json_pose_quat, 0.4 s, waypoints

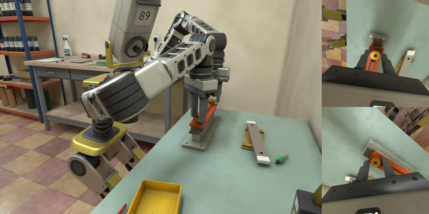R 368 -161 948, 0 0 -100, -65 76 0, 37. L 386 29 947, 0 0 -100, 100 -8 0, 37. Base. Camera 466 -777 1197, -32 89 -34, 94 33 -1
{"right": {"position": [0.368, -0.161, 0.948], "rotation": [0.001, -0.349, 0.937, 0.000], "gripper": 0.037}, "left": {"position": [0.386, 0.029, 0.947], "rotation": [0.001, 0.735, 0.678, -0.002], "gripper": 0.037}, "base": [0.000, 0.000, 0.000]}

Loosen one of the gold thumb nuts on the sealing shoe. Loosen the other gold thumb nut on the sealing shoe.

{"right": {"rotation": [0.001, -0.253, 0.967, 0.000]}, "left": {"rotation": [0.001, 0.800, 0.600, -0.002]}}
